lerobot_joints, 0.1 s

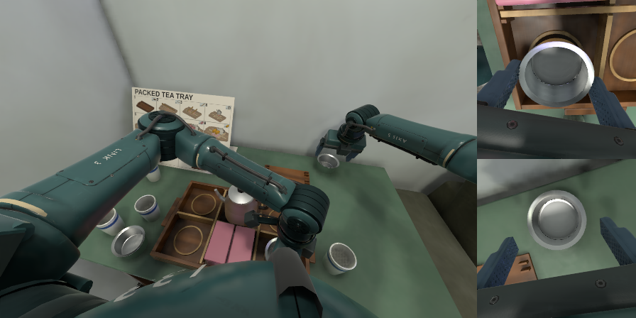R joints 85 26 -98 58 -102 63 39, 666 -214 88, 34 -2 -94, -5 -100 0, 99. L joints 81 5 -100 113 77 -84 4, 276 -50 73, 0 0 -100, 97 -26 0, 82. Torso joints 376. Base. Camera 110 19 528, 71 17 -69, 24 -97 0
{"right_j1.pos": 84.7, "right_j2.pos": 26.3, "right_j3.pos": -97.8, "right_j4.pos": 58.1, "right_j5.pos": -101.5, "right_j6.pos": 63.1, "right_j7.pos": 39.2, "right_grip.pos": 90, "left_j1.pos": 80.9, "left_j2.pos": 5.3, "left_j3.pos": -100.0, "left_j4.pos": 113.0, "left_j5.pos": 77.4, "left_j6.pos": -83.5, "left_j7.pos": 4.3, "left_grip.pos": 74, "t1.pos": 375.8, "forward.pos": 0.0, "left.pos": 0.0, "turn_left.pos": 0.0}

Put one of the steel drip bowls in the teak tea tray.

{"right_j1.pos": 84.7, "right_j2.pos": 26.3, "right_j3.pos": -97.8, "right_j4.pos": 58.1, "right_j5.pos": -101.5, "right_j6.pos": 63.1, "right_j7.pos": 39.2, "right_grip.pos": 90, "left_j1.pos": 79.6, "left_j2.pos": 5.2, "left_j3.pos": -101.5, "left_j4.pos": 112.2, "left_j5.pos": 75.6, "left_j6.pos": -82.5, "left_j7.pos": 4.1, "left_grip.pos": 71, "t1.pos": 375.9, "forward.pos": 0.1, "left.pos": 0.0, "turn_left.pos": 0.0}
